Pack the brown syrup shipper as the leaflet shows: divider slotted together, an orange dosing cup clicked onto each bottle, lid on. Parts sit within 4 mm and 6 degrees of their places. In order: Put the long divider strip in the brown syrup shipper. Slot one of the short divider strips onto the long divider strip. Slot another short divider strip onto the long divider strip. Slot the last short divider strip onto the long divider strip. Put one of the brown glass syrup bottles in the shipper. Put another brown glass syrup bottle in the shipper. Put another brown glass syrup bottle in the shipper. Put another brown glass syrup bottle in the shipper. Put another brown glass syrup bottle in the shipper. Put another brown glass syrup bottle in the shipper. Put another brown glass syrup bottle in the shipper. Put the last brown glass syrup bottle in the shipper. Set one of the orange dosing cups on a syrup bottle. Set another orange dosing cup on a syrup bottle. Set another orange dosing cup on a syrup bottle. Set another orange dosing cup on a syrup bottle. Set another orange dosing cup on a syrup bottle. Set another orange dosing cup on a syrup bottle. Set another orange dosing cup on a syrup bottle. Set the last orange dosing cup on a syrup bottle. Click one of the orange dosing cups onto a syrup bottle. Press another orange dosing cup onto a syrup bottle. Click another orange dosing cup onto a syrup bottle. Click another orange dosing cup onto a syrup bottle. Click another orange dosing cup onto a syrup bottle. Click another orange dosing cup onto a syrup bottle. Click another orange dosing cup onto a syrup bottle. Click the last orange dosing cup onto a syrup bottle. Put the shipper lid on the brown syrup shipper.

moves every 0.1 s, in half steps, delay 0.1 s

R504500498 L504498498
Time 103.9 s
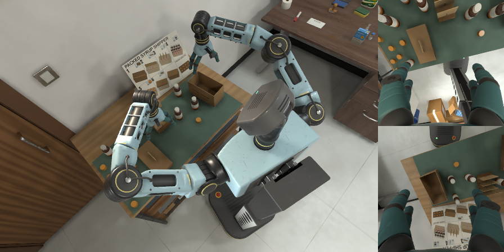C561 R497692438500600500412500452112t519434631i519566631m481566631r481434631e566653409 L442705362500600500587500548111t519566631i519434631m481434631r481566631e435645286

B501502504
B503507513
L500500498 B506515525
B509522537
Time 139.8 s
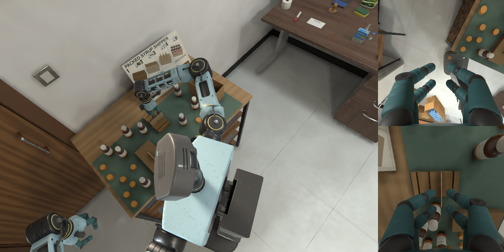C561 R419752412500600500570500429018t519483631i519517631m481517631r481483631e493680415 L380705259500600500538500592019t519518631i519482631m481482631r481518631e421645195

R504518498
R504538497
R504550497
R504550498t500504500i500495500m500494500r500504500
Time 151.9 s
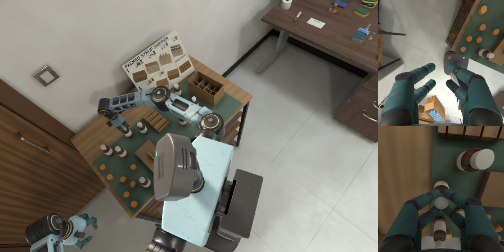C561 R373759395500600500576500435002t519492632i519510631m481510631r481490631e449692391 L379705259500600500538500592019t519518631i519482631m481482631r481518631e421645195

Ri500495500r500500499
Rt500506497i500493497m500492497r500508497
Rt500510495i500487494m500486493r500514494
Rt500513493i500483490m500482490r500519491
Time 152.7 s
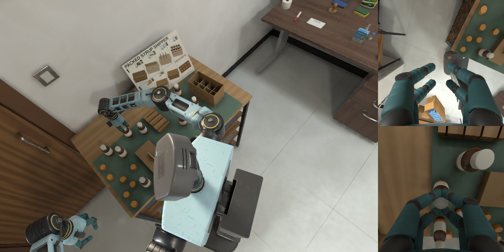C561 R373759395500600500576500435000t519495631i519506631m481506631r481494631e449692391 L379705259500600500538500592019t519518631i519482631m481482631r481518631e421645195

R508442503
R519410508
R534392518
R553388531
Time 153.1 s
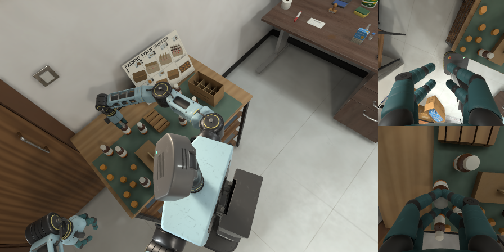C561 R375746397499600500576501435000t519495631i519507631m481506631r481494631e453685396 L379705259500600500538500592019t519518631i519482631m481482631r481518631e421645195

R570396541
R583410550
R592422555
R599436560
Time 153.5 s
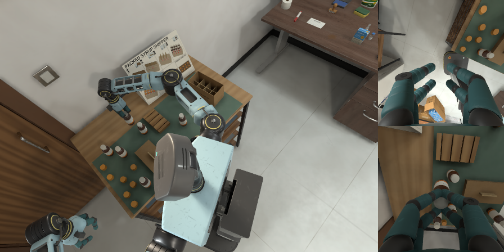C561 R386730403499600501576502435000t519495631i519507631m481506631r481494631e462680403 L379705259500600500538500592019t519518631i519482631m481482631r481518631e421645195

R605444561
R607454563
R609460566
R611466568
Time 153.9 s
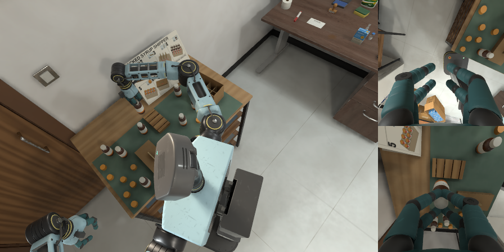C561 R407720416498600500576501435000t519495631i519507631m481506631r481494631e484677413 L379705259500600500538500592019t519518631i519482631m481482631r481518631e421645195

R611472568
R613476566
R613478566
R613482568
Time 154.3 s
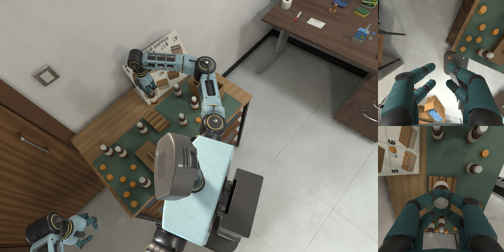C561 R424716426499600500576501435000t519495631i519507631m481506631r481494631e497678415 L379705260500600500538500592019t519518631i519482631m481482631r481518631e421645195

R613484568
R613486568
R613488566
R615490566
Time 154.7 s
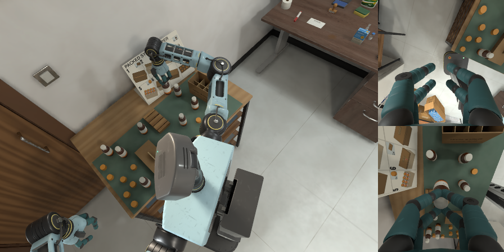C561 R445714439499600500576501435000t519495631i519507631m481506631r481494631e513681415 L380705260500600500538500592019t519518631i519482631m481482631r481518631e421645195

R615494566
R615496568
R613500568
R613504566e538518484 Le498500504
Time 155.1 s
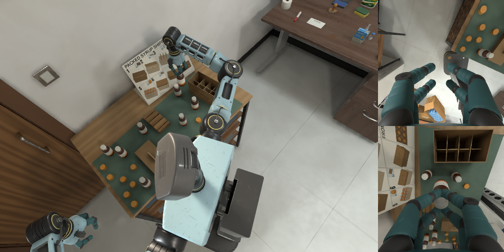C561 R465713451499600500576501435000t519495631i519507631m481506631r481494631e525684412 L380705260500600500538500592019t519518631i519482631m481482631r481518631e421645195

R613510566
R609520564
R603532561
R587544549
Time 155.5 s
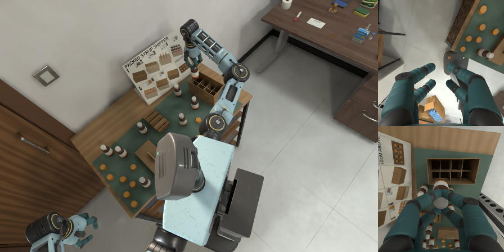C561 R484716463499600499576500435000t519495631i519507631m481506631r481494631e532687409 L380705260500600500538500592019t519518631i519482631m481482631r481518631e421645195

R566550536
R540546521
R521536509
R508518501
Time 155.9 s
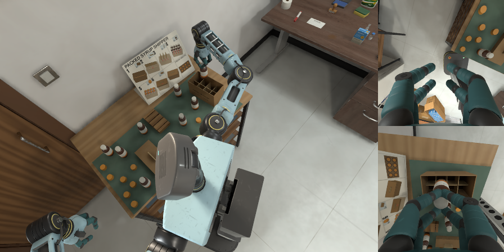C561 R495726469499600499576500435000t519495631i519507631m481506631r481494631e536688407 L380705260500600500538500592019t519518631i519482631m481482631r481518631e421645195

hold
hold
hold
hold
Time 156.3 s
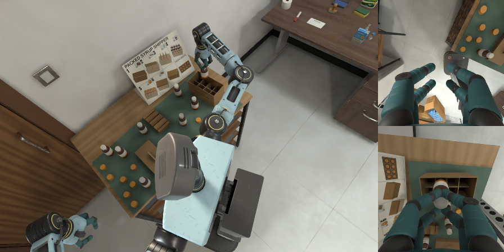C561 R496727470499600500576500435000t519495631i519507631m481506631r481494631e536688406 L380705260500600500538500592019t519518631i519482631m481482631r481518631e421645195

hold
R501496494
R499496494
hold
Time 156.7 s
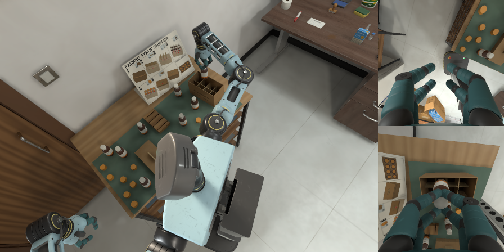C561 R496727469500600500576500435000t519495631i519507631m481506631r481494631e536688406 L380705260500600500538500592019t519518631i519482631m481482631r481518631e421645195

hold
hold
R502518496
R502540498498502500500
R504552498
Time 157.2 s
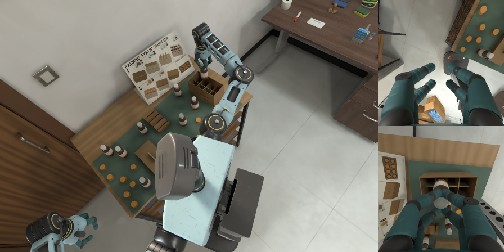C561 R495728469500600500576500435000t519495631i519507631m481506631r481494631e536688406 L380705260500600500538500592019t519518631i519482631m481482631r481518631e421645195

R504552500e502510496
R502548498
R500548496
R501558494502500498500
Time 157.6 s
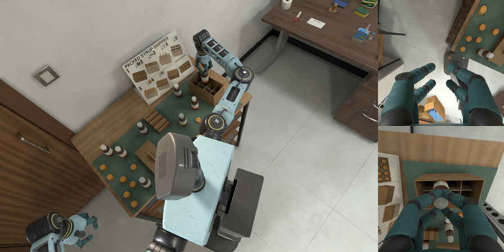C561 R496738470500600499576499435000t519495631i519507631m481506631r481494631e537690406 L380705260500600500538500592019t519518631i519482631m481482631r481518631e421645195

R499570492504500498500
R499570492
R499562494
R500548496502500500500
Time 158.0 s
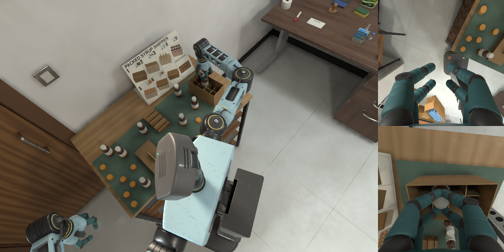C561 R495750469501600500576499435000t519495631i519507631m481506631r481494631e538690405 L380705260500600500538500592019t519518631i519482631m481482631r481518631e421645195

R502536496
R502520496
hold
hold
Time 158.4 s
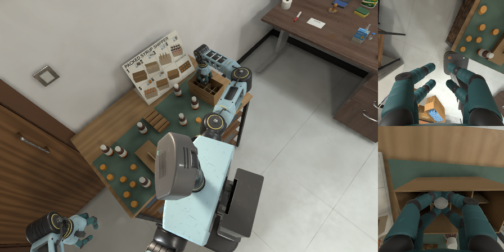C561 R495758469501600501576500435000t519495631i519507631m481506631r481494631e537690406 L380705260500600500538500592019t519518631i519482631m481482631r481518631e421645195

R502500498t499511495m500484492r500515492
Rt499505497i500490495m500491495r500509495
Rt499495499i500502498m500503498r500497498
R500500498t500488500i500510500m500511500r500489500
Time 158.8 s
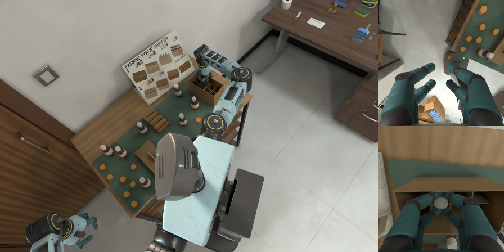C561 R495758469501600501576500435000t519495631i519507631m481506631r481494630e537690406 L380705260500600500538500592019t519518631i519482631m481482631r481518631e421645195

Rt500487500i500511500m500512500r500487501
Rt500488501i500512501m500512501r500487502
Rt500492501i500509501r500494501
Rt500495500i500504500m500502500r500498500
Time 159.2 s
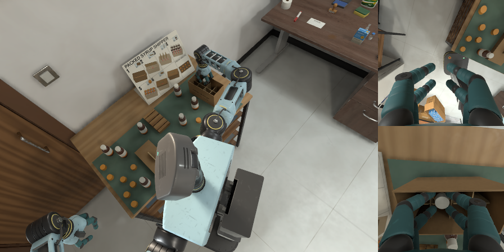C561 R495758469501600501576500435020t519481631i519517631m481518631r481482631e537690406 L380705260500600500538500592019t519518631i519482631m481482631r481518631e421645195

Rt500499500i500499500m500498500r500502500
Rt500505499i500492498m500492498r500507498
Rt500508498i500489497m500489497r500511497
Rt500506499i500493498m500493498r500507498
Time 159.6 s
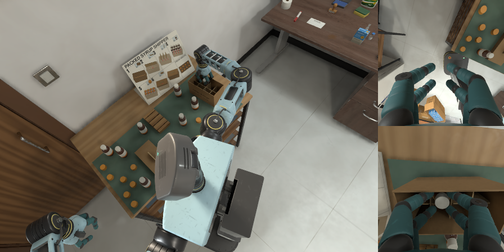C561 R495758469501600501576500435019t519481631i519516630m481516630r481484630e537690406 L380705260500600500538500592019t519518631i519482631m481482631r481518631e421645195

Rm500497499r500503499
Ri500501501m500502501r500498501
hold
R500496498t500499501i500503501m500504501r500496501
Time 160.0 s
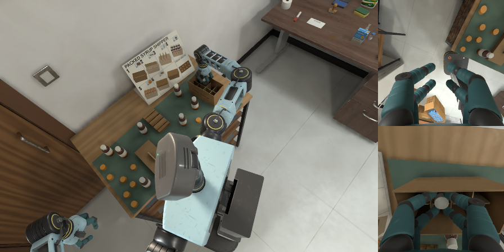C561 R495758469501600501576500435011t519485630i519512629m481511629r481489629e537690406 L380705260500600500538500592019t519518631i519482631m481482631r481518631e421645195

R500494498t500495501i500506501m500507501r500493501
R502492498t500493501i500509501m500509501r500491501
R502492496t500493501i500508501m500508501r500492501
R502492496t500494501i500507501m500507501r500493501
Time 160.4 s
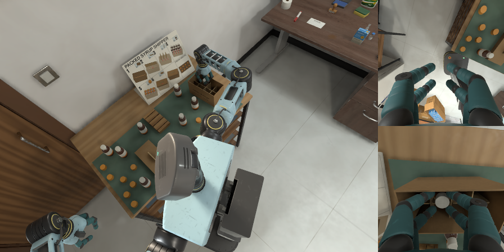C561 R495757469501600501576500435022t519480631i519519631m481518631r481482631e537690406 L380705260500600500538500592019t519518631i519482631m481482631r481518631e421645195

Rt500497500
R500494498r500497500
R500496498
hold
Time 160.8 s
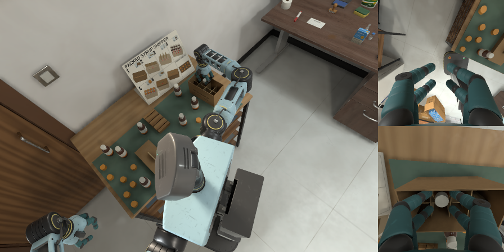C561 R495757469501600501576500435031t519476631i519524631m481523631r481476631e537690406 L380705260500600500538500592019t519518631i519482631m481482631r481518631e421645195

hold
R498472496e502506498
R491446489e507508495
R468430468
R442434445
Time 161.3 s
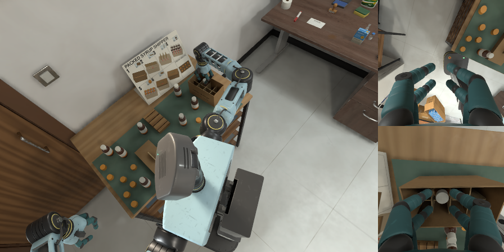C561 R495753468501600501576500434032t519476631i519524631m481524631r481476631e538691405 L380705260500600500538500592019t519518631i519482631m481482631r481518631e421645195

R420448428498500500500
R409460419
R405472416
R404478414498498502500
